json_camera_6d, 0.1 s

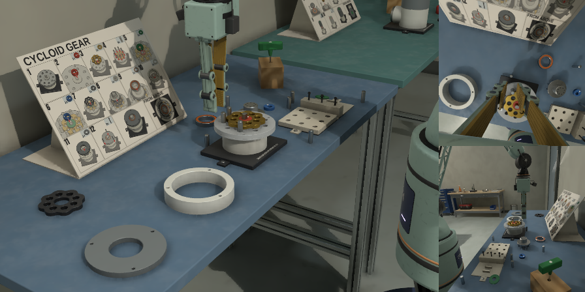R -12 -113 1424, 2 90 43, 47 -39 79, 30. Base. Camera 653, -2 -90 -44
{"arm": {"position": [-0.012, -0.113, 1.424], "rotation": [-0.884, -0.190, 0.428, 0.467, -0.392, 0.793], "gripper": 0.030}, "base": [0.000, 0.000, 0.000]}

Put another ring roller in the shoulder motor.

{"arm": {"position": [-0.031, -0.103, 1.434], "rotation": [-0.978, -0.074, 0.193, 0.206, -0.429, 0.879], "gripper": 0.030}, "base": [0.000, 0.000, 0.000]}
